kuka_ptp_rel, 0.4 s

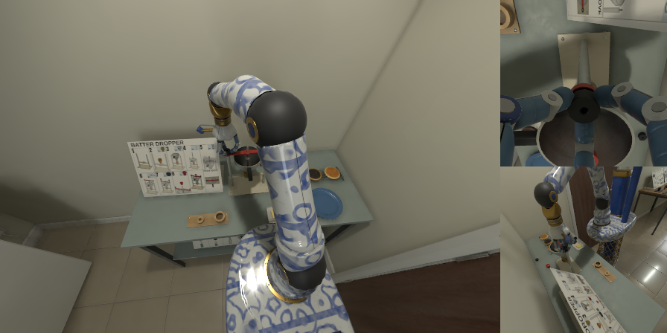R joints -15 25 0 89 1 66 53, 529 127 286, 0 1 -100, 78 -62 -1, 20, tips 0 -18 145, 16 9 146, -15 10 146. Torso joints 587. Base. Camera 14 135 805, 61 -13 -78, -21 -98 0

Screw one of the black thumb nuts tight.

PTP_REL {A1 -6.37, A2 0.10, A3 -8.68, A4 0.29, A5 3.94, A6 0.04, A7 42.18}
GRIP(21.4)
SET_thumb({thumb_x 0.0, thumb_y 1.0, thumb_z -0.1})
SET_index({index_x -1.8, index_y 0.1, index_z -1.0})
SET_middle({middle_x -0.7, middle_y -1.8, middle_z -1.2})
